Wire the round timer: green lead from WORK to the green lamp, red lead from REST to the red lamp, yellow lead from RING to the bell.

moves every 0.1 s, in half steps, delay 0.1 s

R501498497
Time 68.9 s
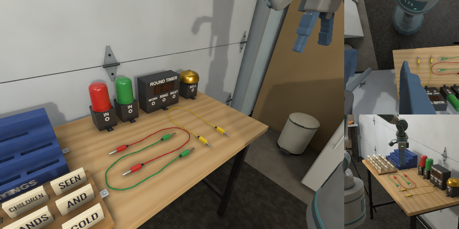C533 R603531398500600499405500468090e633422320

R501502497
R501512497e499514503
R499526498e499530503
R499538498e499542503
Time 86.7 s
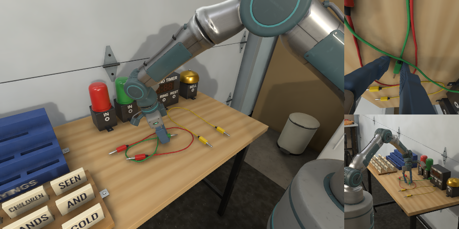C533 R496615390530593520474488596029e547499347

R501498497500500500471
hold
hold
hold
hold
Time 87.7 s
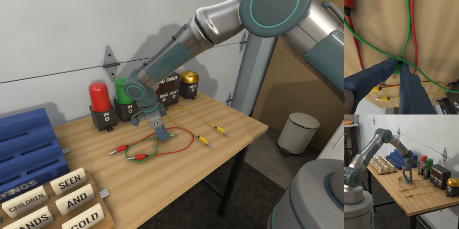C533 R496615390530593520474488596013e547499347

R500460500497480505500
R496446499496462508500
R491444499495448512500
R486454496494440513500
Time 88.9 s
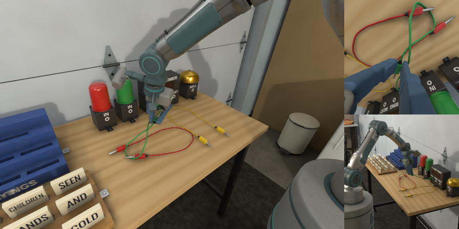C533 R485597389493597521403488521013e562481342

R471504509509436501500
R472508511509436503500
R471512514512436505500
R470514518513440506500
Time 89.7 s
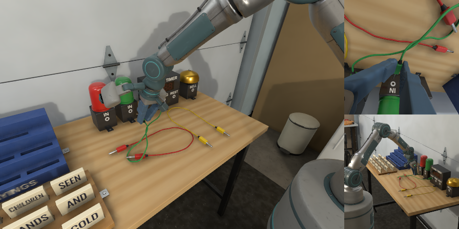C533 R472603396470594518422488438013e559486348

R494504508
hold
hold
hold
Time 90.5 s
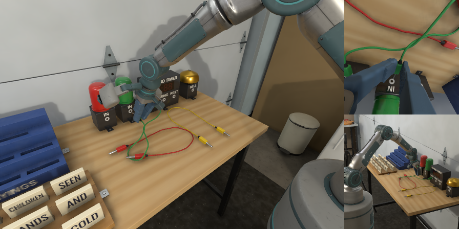C533 R467605401469594517426488434013e556490351

R488494516
R490496514
R490498514
R488496516
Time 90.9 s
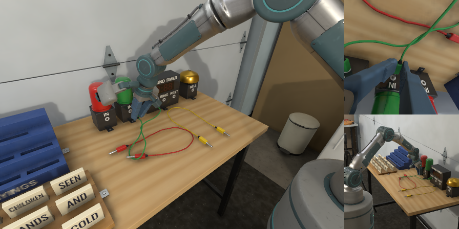C533 R464605405469593517426488434013e555493353

R487496517
R487496517
R485496519
R485496519
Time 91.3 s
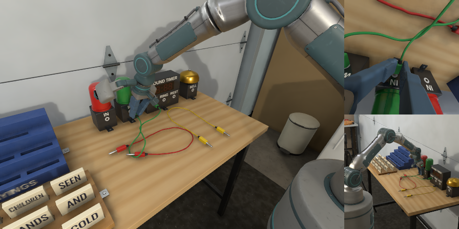C533 R462604408469594517426488434013e553496355

R482496523
R485496519
hold
R493496511
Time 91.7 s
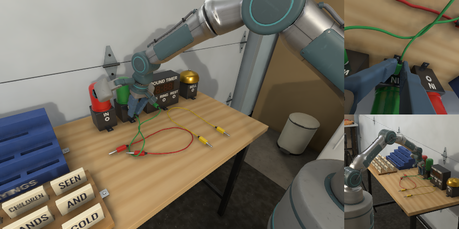C533 R460605410469594516426487434013e552499357

hold
hold
R497494505
R502496499503500501516
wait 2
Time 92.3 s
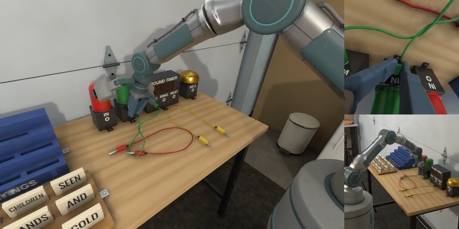C533 R460605410469594517426488434013e552499356

hold
R506494498
R505488496
R506478492
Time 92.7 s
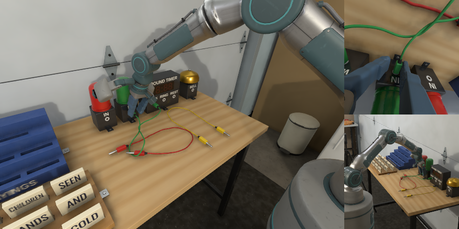C533 R460605410469593517426488434029e552498356

R510462486
R515450474500496500500
R523446442500478500500
R534454409500458500500
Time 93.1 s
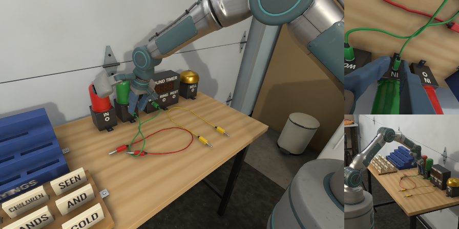C533 R462598407469593517427488433029e555493354

R542476388500444500500
R542498382500436500500
R539516380499434498500
R539524385497436499500
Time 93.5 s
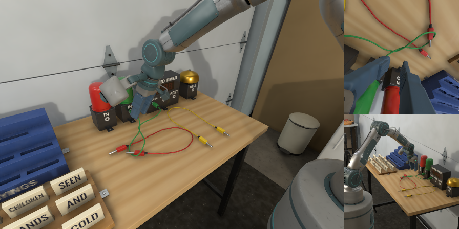C533 R469593386464593505457488410029e563481345

R536532396497446499500
R529536415497460499500
R520534445497476499500
R512526473498488501500
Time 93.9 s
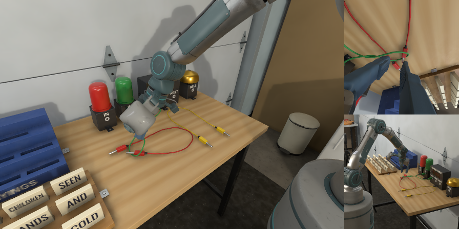C533 R476599364465593491495488401029e565478340

R507512489
R503502495
hold
hold
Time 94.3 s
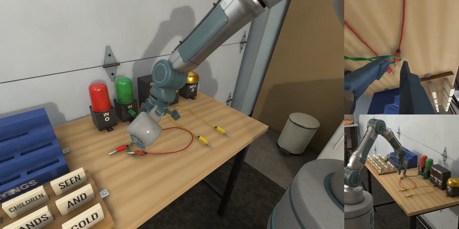C533 R477603361465593489500488401029e564478340

R513500500
R523502501501498497500
R534508500
R538514500500496500500
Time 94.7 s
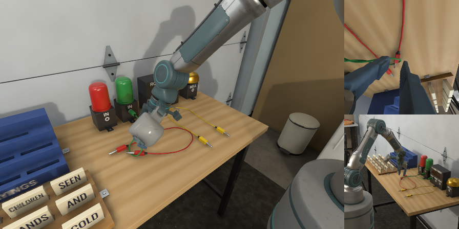C533 R479604361466593488500488401029e565478340

R534524502500496500500
R525532500
R510536497
R497532499
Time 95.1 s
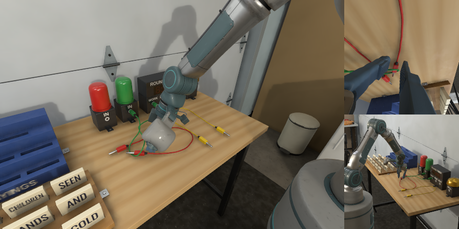C533 R486609361466593488502488401029e565478342

R485522499
R479510498500498500500
R474502498
R472498498
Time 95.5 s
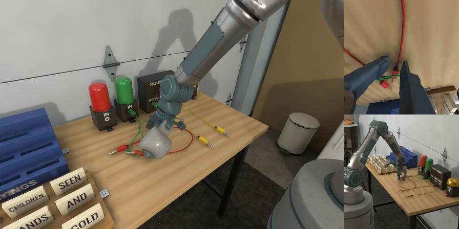C533 R483615361467593488503488401029e561482343

R476500497
R482500497
hold
R497498499500500500471
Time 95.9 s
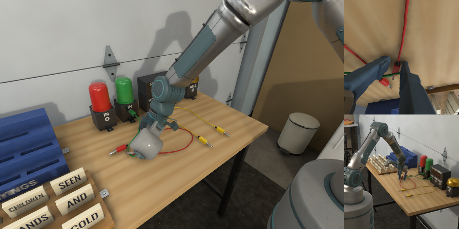C533 R478615361467594487503488401029e558485343

hold
R502498499
hold
hold
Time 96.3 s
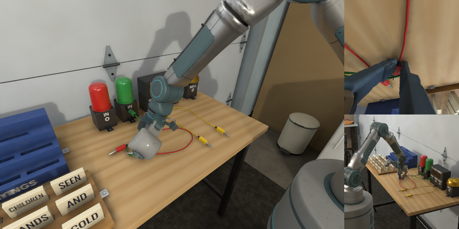C533 R477615361467594487503488401014e558485343

hold
hold
hold
R510496499
R519492500
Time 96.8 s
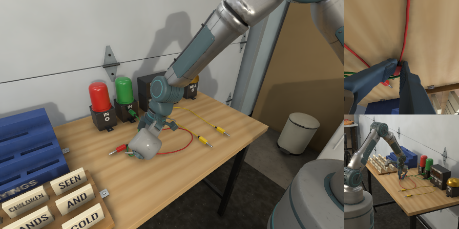C533 R477615361467594487503488401013e558485343

R532486500
R545478504501502502500
R568470522500510500500
R584464547500518500500
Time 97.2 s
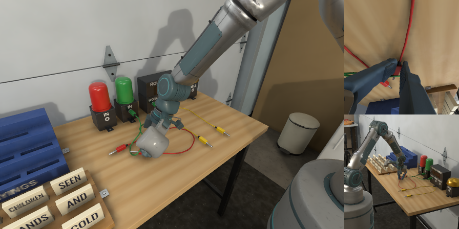C533 R483613361466593488503488401013e562481343

R584464572500526500500
R579468588501532497500
R572472601501538497500
R565474605502544499500
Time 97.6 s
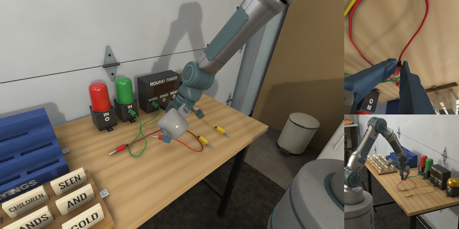C533 R500606375464593494485488402013e574474346

R561478611502546499500
R557480612502546499500
R552482616502544499500
R548484617502544499500
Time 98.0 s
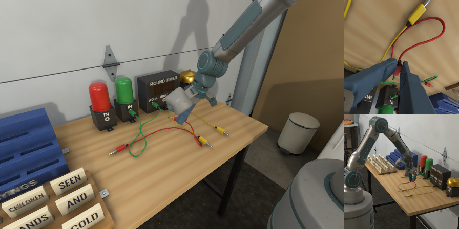C533 R512602398464593505454487412013e583471352

R539490622502540499500
R530496621502536499500
R511508608502528499500
R497516589502520499500
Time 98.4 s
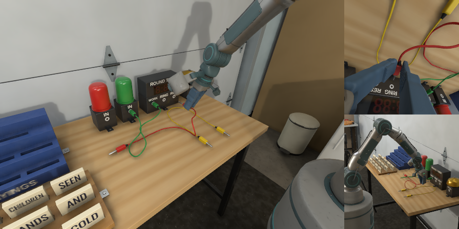C533 R520600424468594515431487429013e585475361

R488516561
R487512531
R493504511
R499500503
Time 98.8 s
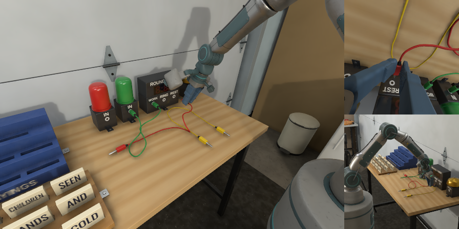C533 R519604437470594518425488435013e582481369

hold
hold
hold
hold
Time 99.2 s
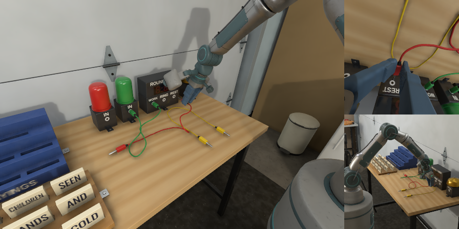C533 R518604438470594518425488435013e582482369

hold
R492498507500504500500
R481500514500506500500
R478502517
R485500518
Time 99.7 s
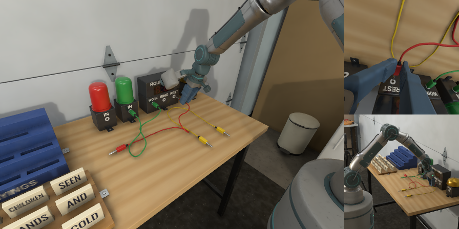C533 R515605440471594519423488437013e581483370

R488496516
R492496513
R491498511
R488496514
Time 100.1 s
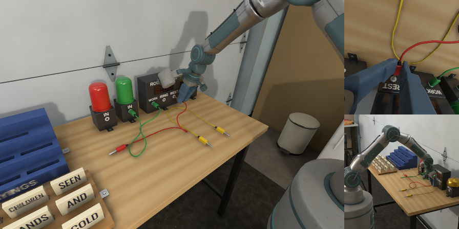C533 R513605443471594518423488437013e579486372

R487496517
R487496519
R486496521501500502500
R484496522
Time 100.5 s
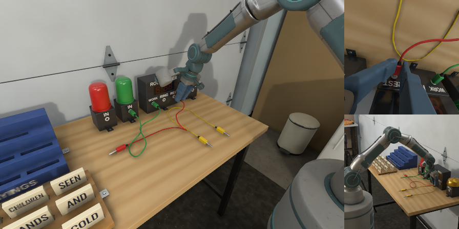C533 R510605446471594518423488437013e577489374

R483496524
R481496527
R485496519
hold
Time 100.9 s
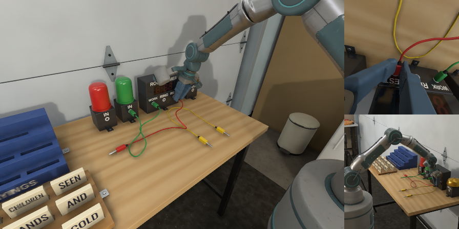C533 R508605448471594517423488437013e576492375

hold
hold
R496496506
R501496502503502503516
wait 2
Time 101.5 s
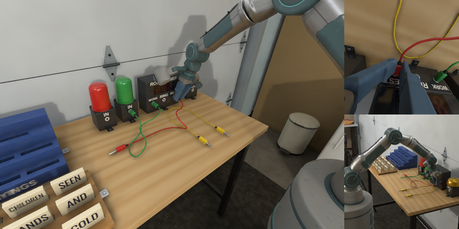C533 R508605448471594517423487437013e576491375

R502496499
R503494497502500499500
R504488494
R506478492
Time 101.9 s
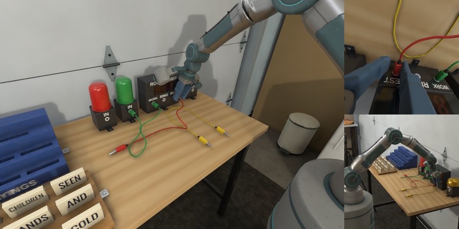C533 R508605449470594518423488437029e576491375

R507460483
R501448470500494500500
R480450439500478500500
R456462409500462500500
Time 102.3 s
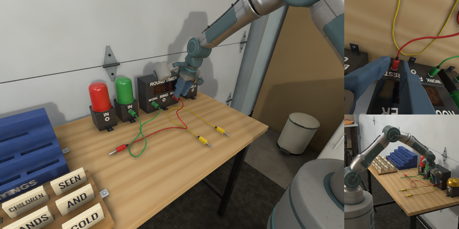C533 R509598445470594518424488436029e578486371

R440476391500450500500
R435488389500440500500
R433498389498434501500
R434502391498430501500
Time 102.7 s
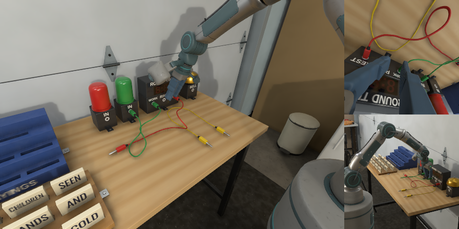C533 R497592424466594508450489414029e576481362

R435506395498430501500
R435508397498430501500
R435510395498430501500
R434514393498430501500
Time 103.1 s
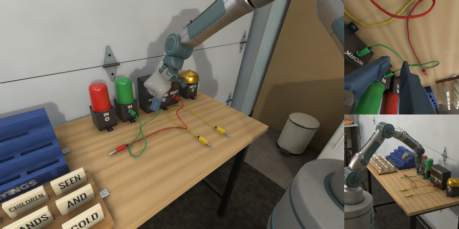C533 R483594402466594490499489401029e568484358

R434518393498434501500
R435522397498440501500
R441524408498452501500
R452524421500464500500
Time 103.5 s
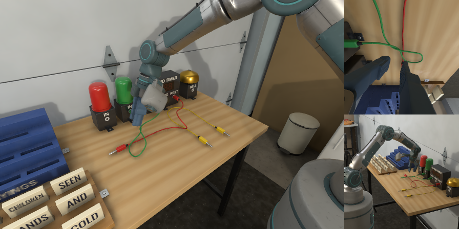C533 R469598379475594475546488412029e556492353

R468522447501480502500
R485518471499492503500
R497508490499498503500
hold
